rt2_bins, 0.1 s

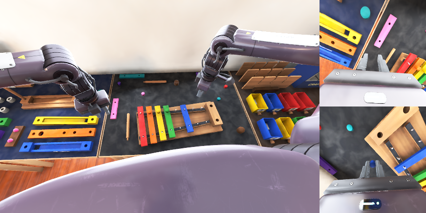R 454 -289 838, 1 0 -100, -78 63 -1, 17. L 414 189 862, 0 0 -100, 23 -97 0, 30. Base. Camera 120 -13 1365, 49 -9 -87, -19 -98 0

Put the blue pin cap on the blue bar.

0 116 146 128 128 128 133 255 128 128 128 128 128 128 186 128 128 128
